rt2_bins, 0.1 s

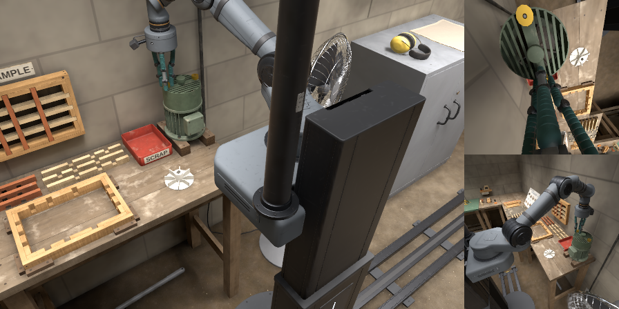R 671 33 257, 1 0 -100, -88 -47 -1, 24. Base. Camera -424 538 915, 63 -45 -64, -58 -81 1

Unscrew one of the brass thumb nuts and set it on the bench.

0 128 128 128 128 128 173 218 128 128 128
